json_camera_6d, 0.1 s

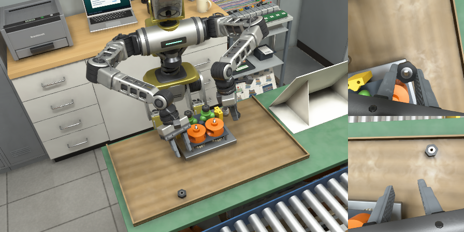R 33 128 1273, 34 89 29, -82 44 -37, 41. L 236 -7 1333, 34 72 60, -10 66 -74, 29. Base. Camera 1065, -9 -74 -66
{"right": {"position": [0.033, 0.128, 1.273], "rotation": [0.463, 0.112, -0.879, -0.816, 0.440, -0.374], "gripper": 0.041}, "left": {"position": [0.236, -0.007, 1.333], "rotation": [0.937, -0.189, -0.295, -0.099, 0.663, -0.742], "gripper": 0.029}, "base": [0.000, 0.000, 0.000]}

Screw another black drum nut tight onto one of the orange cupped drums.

{"right": {"position": [0.028, 0.181, 1.248], "rotation": [0.536, -0.106, -0.838, -0.680, 0.535, -0.502], "gripper": 0.041}, "left": {"position": [0.179, -0.015, 1.341], "rotation": [0.936, -0.160, -0.315, -0.134, 0.664, -0.736], "gripper": 0.018}, "base": [0.000, 0.000, 0.000]}
